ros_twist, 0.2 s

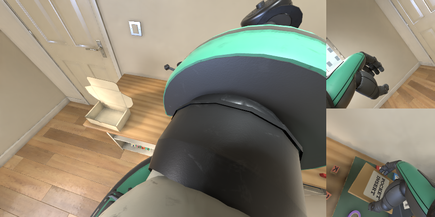R 245 -657 944, 0 -3 -100, 4 -100 3, 84, tips 15 -2 124, 24 97 125, 7 97 125, -10 41 58, -21 41 52. L 518 256 1017, 64 -10 -77, -76 12 -64, 34, tips 15 -22 124, 21 -71 125, 4 -72 125, -12 -72 122, -27 -74 109. Base. Head -58 52. Camera 43 -64 1460, 32 -52 -79, -85 -53 1

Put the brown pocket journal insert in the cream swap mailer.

right_twist: {linear: {x: 0.091, y: 0.203, z: 0.076}, angular: {x: 0.06, y: 0.03, z: 0.65}}
right_gripper: {position: 0.069}
right_thumb: {thumb_x: 0.000, thumb_y: 0.000, thumb_z: 0.000}
right_index: {index_x: 0.000, index_y: 0.000, index_z: 0.000}
right_middle: {middle_x: 0.000, middle_y: 0.000, middle_z: 0.000}
right_ring: {ring_x: -0.005, ring_y: 0.004, ring_z: -0.009}
right_little: {little_x: -0.001, little_y: 0.004, little_z: -0.005}
left_twist: {linear: {x: 0.000, y: 0.000, z: 0.000}, angular: {x: 0.00, y: 0.00, z: 0.00}}
left_gripper: {position: 0.034}
left_thumb: {thumb_x: 0.000, thumb_y: 0.000, thumb_z: 0.000}
left_index: {index_x: 0.000, index_y: 0.000, index_z: 0.000}
left_middle: {middle_x: 0.000, middle_y: 0.000, middle_z: 0.000}
left_ring: {ring_x: 0.000, ring_y: 0.000, ring_z: 0.000}
left_little: {little_x: 0.000, little_y: 0.000, little_z: 0.000}
cmd_vel: {linear: {x: 0.000, y: 0.000}, angular: {z: 0.00}}
head: {pan: 0.00, tilt: 0.00}
